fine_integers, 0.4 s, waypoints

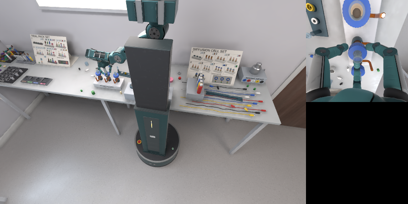R 196 491 127, -1 -1 -100, -86 51 0, 51, tips 0 -34 152, 29 17 152, -29 17 152. Base. Camera -699 -157 986, 60 16 -79, 21 -98 -3
19578,49104,12745,15572,-27179,18,5079,0,-3351,15246,2910,1680,15217,-2941,1698,15216,0,0,0

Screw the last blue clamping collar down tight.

19552,48974,12753,25484,-18291,6,5055,0,-3331,15243,2827,1646,15203,-2912,1681,15169,0,0,2
